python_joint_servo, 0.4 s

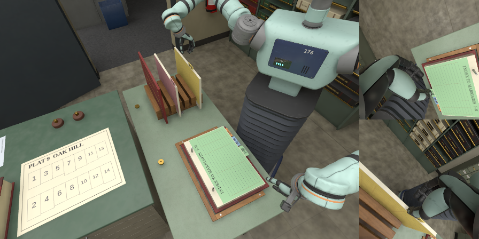R joints 82 140 -93 122 -107 127 -20, 125 -515 1151, 17 -8 -98, -85 49 -18, 22, tips 12 22 105, 17 56 106, 4 57 105. L joints 91 41 -86 56 156 -110 156, 545 125 1109, -20 -76 -62, 18 -65 74, 30, tips 12 -18 104, 17 -60 105, 3 -60 105. Torso joints 358. Base. Camera 860 62 1736, -45 -43 -78, -60 80 -9
right.servo_j([1.427, 2.442, -1.626, 2.122, -1.874, 2.222, -0.351])
right.gripper.move(0.022)
right.move_thumb(0.012, 0.022, 0.105)
right.move_index(0.017, 0.056, 0.106)
right.move_middle(0.004, 0.057, 0.105)
left.servo_j([1.581, 0.717, -1.496, 0.977, 2.724, -1.918, 2.723])
left.gripper.move(0.030)
left.move_thumb(0.012, -0.018, 0.104)
left.move_index(0.017, -0.060, 0.105)
left.move_middle(0.003, -0.060, 0.105)
torso.move(0.358)
base.move(0.000, 0.000, 0.000)

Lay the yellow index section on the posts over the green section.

right.servo_j([1.408, 2.468, -1.635, 2.087, -1.920, 2.251, -0.433])
right.move_thumb(0.013, 0.022, 0.105)
right.move_middle(0.004, 0.056, 0.105)
left.servo_j([1.581, 0.716, -1.496, 0.976, 2.723, -1.918, 2.722])
left.move_middle(0.004, -0.061, 0.105)
